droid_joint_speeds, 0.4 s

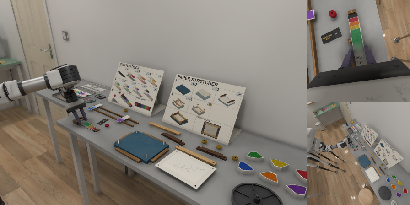R joints 13 101 -115 109 -96 97 165, 655 155 26, 19 -54 -82, -94 -34 1, 33. Torso joints 636. Base. Camera 428 -1149 680, 44 80 -41, 87 -50 -3

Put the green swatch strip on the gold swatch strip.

[0.00, 0.00, 0.00, 0.00, 0.00, 0.00, 0.00, 0.57, 0.000, 0.000, 0.000, 0.000]
